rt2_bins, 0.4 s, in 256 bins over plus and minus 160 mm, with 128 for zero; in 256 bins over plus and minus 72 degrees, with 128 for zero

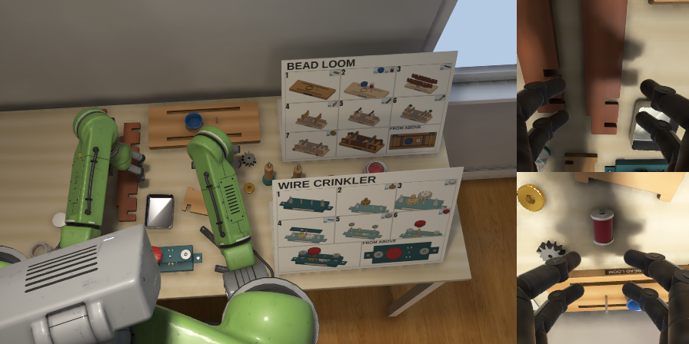R 548 -20 85, 30 4 -95, -14 99 0, 40, tips 18 -28 147, 18 28 147, -18 28 146, -18 -28 146. L 484 213 80, 0 0 -100, 14 -99 0, 70, tips 18 43 146, 18 -43 147, -18 -43 147, -18 43 147. Base. Camera -25 -194 1469, 37 4 -93, 12 -99 0

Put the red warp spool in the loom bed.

0 126 129 124 129 117 128 173 128 128 128 128 128 128 128 128 128 128 128 128 128 128 128 128 128 128 112 128 128 128 128 128 128 128 128 128 128 128 128 128 128 128
